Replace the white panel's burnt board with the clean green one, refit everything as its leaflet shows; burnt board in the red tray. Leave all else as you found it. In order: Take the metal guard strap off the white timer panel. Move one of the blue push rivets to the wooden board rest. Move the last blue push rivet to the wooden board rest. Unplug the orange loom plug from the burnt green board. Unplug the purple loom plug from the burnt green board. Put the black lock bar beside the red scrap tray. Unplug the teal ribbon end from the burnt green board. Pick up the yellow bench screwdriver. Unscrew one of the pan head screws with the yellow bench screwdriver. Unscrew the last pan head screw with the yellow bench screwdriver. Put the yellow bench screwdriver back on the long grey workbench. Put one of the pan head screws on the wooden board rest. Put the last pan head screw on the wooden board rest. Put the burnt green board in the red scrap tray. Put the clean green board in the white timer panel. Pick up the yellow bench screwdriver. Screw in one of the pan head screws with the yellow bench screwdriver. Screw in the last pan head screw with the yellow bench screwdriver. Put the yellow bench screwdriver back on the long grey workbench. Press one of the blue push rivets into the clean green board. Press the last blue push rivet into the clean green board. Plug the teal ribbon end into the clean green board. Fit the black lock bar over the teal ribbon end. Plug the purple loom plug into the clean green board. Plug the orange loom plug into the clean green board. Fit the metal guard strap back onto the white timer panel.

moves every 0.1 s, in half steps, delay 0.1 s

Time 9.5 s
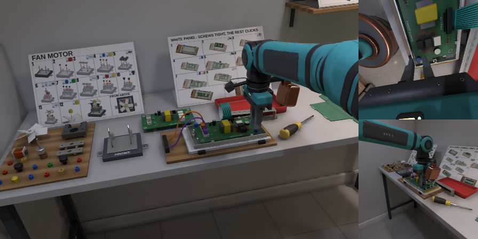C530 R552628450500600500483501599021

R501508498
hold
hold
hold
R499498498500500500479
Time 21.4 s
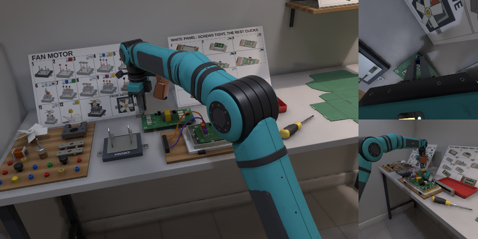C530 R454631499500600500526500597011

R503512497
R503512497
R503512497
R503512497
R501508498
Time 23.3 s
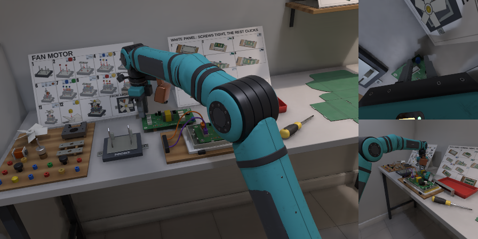C530 R455635499500600500526500596029

R536382473501480502500
R565390452501476502500
R590414432500474500500
R609448418500476500500
R618474411500476500500
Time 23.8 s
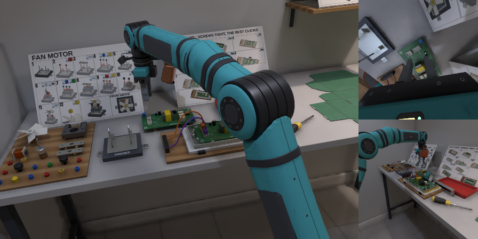C530 R464614493500600500513500599029

R623490409500478500500
R625496407502478499500
R625496407501480498500
R625498407499480498500
R621500408499480498500
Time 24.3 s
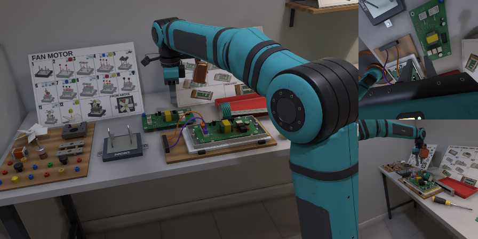C530 R489611474499600500496499600029

R613506417500480500500
R580522439500484500500
R546536466
R517534487499496498500
hold
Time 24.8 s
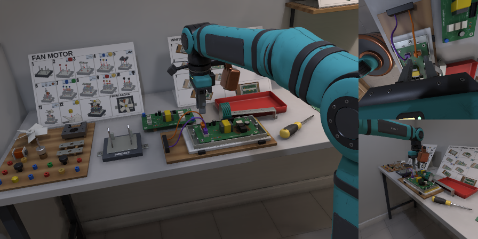C530 R510614459499600500483500599029

hold
R501498498
hold
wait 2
R501522498
R502544499
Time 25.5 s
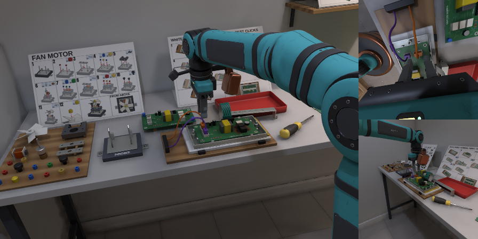C530 R510617458500600500483500598029

R502554499
R502546499
R501528498
hold
hold
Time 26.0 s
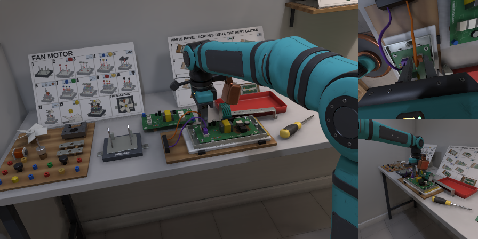C530 R510627459500600500483500598029

hold
R501496498500500500471
hold
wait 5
R502486499
R498476499
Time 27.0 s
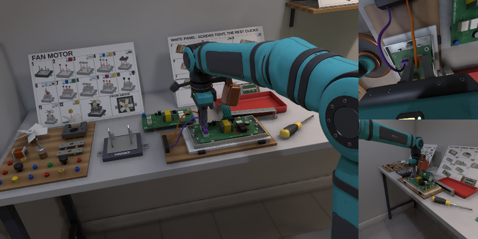C530 R510627458500600500483500598023

R472470504
R445478506
R440504507
R451526504
R475538501
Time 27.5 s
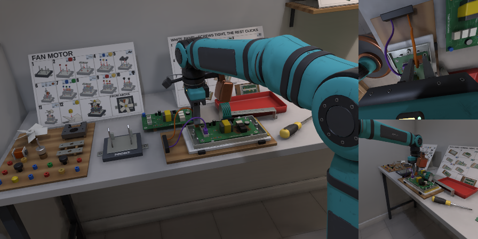C530 R503624459500600500483500598023

R489538499
R498524499
R501512498
hold
hold
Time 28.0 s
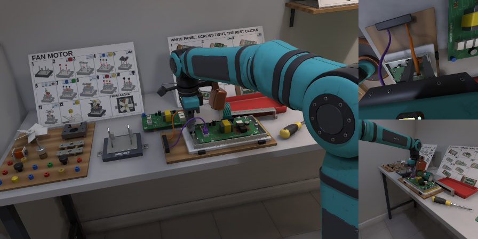C530 R500631460500600500483500598023

hold
R502498499500500500510
R501498498500500500504
hold
R501496498
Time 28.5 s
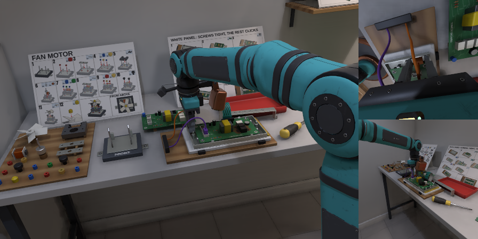C530 R500631460500600500483500598027

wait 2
R502494499
R501472498
R506446498
R527434500
R554436499
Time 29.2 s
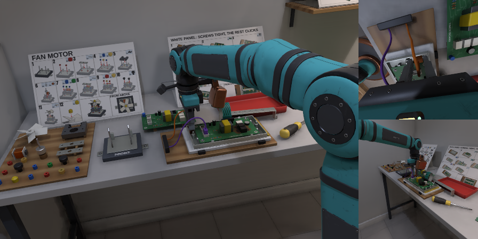C530 R500627460500600500483500598027

R575444478
R576450455
R551470439
R520492442
R501506462
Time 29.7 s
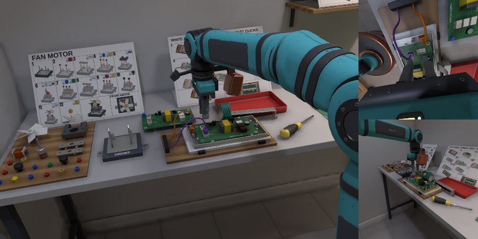C530 R512616454500600500483500598027

R496506480
hold
hold
hold
R499522498
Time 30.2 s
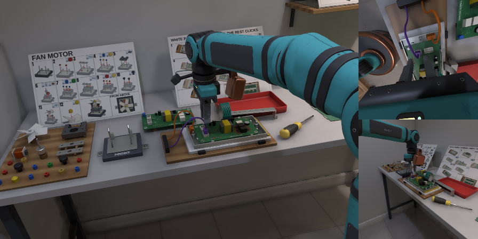C530 R512617450500600500483500598027

R499544498
R499554498
R499546498
R501528496
hold
